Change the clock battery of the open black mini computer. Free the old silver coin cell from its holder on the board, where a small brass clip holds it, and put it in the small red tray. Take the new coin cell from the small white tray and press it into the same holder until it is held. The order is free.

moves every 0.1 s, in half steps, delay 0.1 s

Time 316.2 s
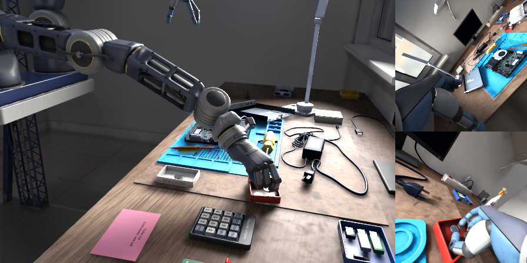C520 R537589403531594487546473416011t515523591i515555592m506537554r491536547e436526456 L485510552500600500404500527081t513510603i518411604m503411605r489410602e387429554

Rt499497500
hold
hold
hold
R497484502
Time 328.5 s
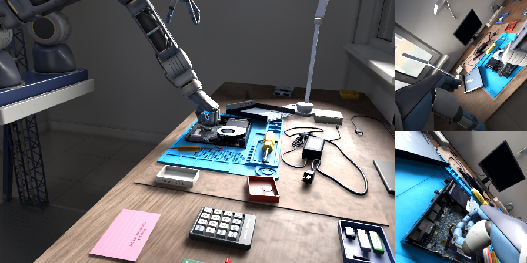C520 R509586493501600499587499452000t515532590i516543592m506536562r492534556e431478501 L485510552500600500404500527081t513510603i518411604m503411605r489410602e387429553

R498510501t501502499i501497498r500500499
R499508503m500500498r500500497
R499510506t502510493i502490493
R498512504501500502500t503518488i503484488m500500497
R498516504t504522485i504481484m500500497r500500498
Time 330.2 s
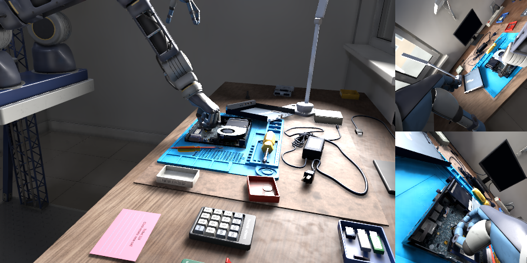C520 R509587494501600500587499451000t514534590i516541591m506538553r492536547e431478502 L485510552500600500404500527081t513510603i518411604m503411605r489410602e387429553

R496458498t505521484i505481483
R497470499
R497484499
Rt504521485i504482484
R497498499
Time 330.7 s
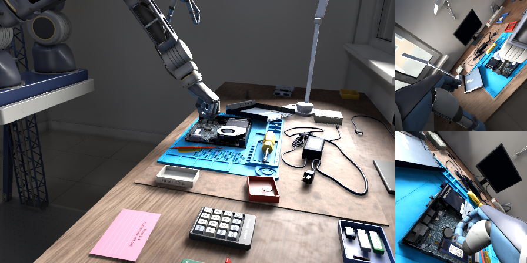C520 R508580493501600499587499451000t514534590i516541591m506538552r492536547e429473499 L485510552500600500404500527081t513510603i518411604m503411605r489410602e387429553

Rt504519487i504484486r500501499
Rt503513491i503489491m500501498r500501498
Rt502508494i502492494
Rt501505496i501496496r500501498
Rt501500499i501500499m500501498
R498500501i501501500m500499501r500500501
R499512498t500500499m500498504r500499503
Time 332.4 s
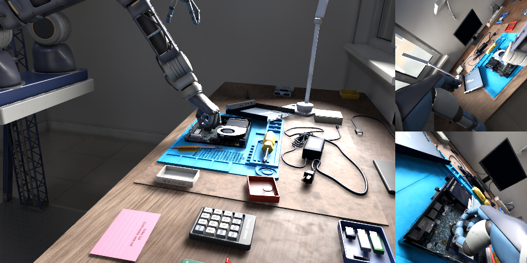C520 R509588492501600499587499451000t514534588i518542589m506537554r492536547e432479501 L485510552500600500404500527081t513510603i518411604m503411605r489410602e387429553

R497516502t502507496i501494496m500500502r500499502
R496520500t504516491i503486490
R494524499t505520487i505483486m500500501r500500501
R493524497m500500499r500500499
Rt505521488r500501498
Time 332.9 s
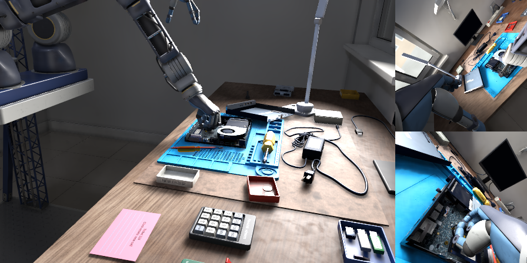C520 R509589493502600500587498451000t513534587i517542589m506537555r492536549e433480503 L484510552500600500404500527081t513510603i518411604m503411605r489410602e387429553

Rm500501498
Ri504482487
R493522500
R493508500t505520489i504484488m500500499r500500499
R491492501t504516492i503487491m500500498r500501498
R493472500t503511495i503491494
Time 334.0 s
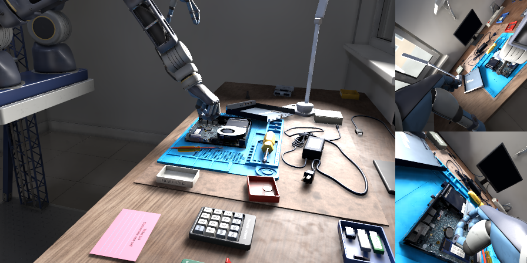C520 R508580493501600500587499452000t514534589i517543591m506539551r492537545e429473500 L485510552500600500404500527081t513510603i518411604m503411605r489410602e387429553

Ri500500499m500499504r500498504
Rm500499503
Ri500499499
Rt502509495i501492495m500500502r500500501
Rt503517489i503485488m500500501
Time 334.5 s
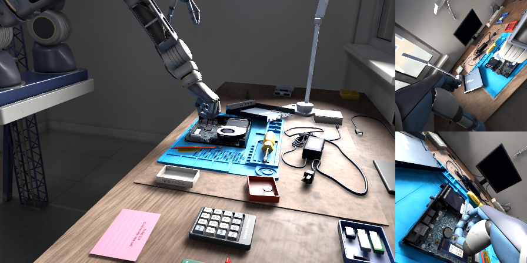C520 R508580493501600499587499451000t514533589i517543591m506537556r492535550e429473500 L485510552500600500404500527081t513510603i518411604m503411605r489410602e387429553

Rt504519487i504483486m500500498r500501498
R497494499t504516489i504485488m500500498
R497466499t503506502i501495502m500500499r500500499
R498434501t500480516i497524517m500500504r500499504
R500410500t496460514i497547513m500500505
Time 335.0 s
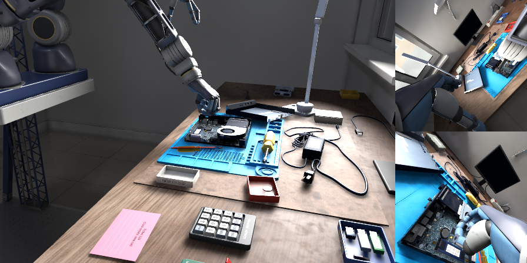C520 R508575493501600499587499451000t514534592i517542593m506537555r492535549e428471499 L485510552500600500404500527081t513510603i518411604m503411605r489410602e387429553

R499404498t499454508i498545507m500500505r500499505
R497418499t499468499i498529497m500500504r500499504
R498440501
R498468501i499503499
R498488501t500499500
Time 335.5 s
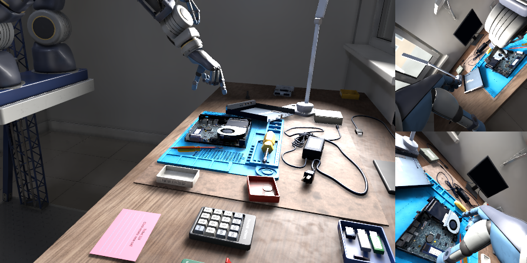C520 R508555493501600499587499451062t513489603i513590603m506537562r492533555e421460491 L485510552500600500404500527081t513510603i518411604m503411605r489410602e387429553

hold
hold
Ri500499500
Rt500501500
hold
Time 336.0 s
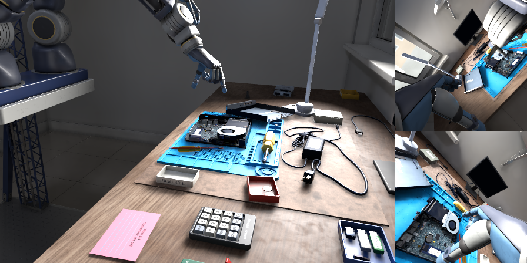C520 R508555493501600499587499451062t513489603i513589604m506537562r492533555e420459490 L485510552500600500404500527081t513510603i518411604m503411605r489410602e387429553

hold
hold
hold
Rt501500500
hold
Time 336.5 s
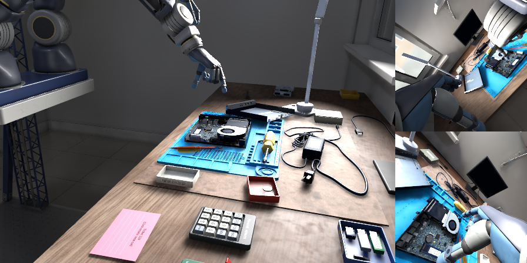C520 R508555493501600499587499451061t513489603i513589603m506537562r492533555e420459490 L485510552500600500404500527081t513510603i518411604m503411605r489410602e387429553

hold
Rt501500500
hold
hold
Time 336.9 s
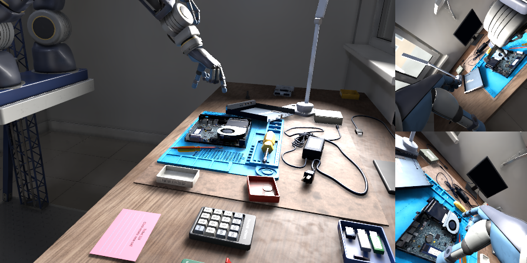C520 R508555493501600499587499451061t514489603i513589603m506537562r492533555e420459490 L485510552500600500404500527081t513510603i518411604m503411605r489410602e387429553

hold
hold
hold
hold
hold
hold
Rt499500500
done
